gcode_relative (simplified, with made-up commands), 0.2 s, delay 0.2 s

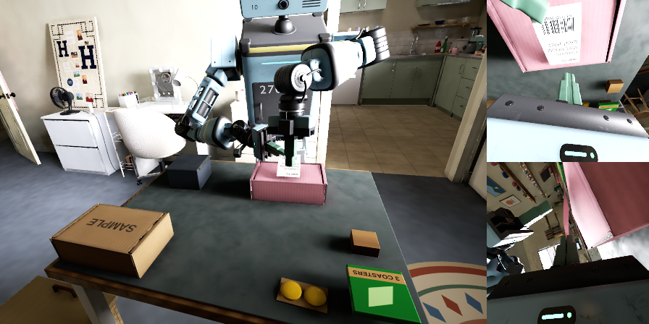R 520 -14 113, 72 69 -11, -17 2 -99, 0. L 622 -1 135, 18 -2 -98, 44 90 6, 0. Base. Camera 1214 -50 419, -90 -12 -43, -10 99 -6

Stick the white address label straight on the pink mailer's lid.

T1 G91 G1 X1.0 Y-0.4 Z-6.2
T2 G91 G1 X-2.5 Y0.6 Z-16.9 A-0.2 B0.0 C0.0 S0.0
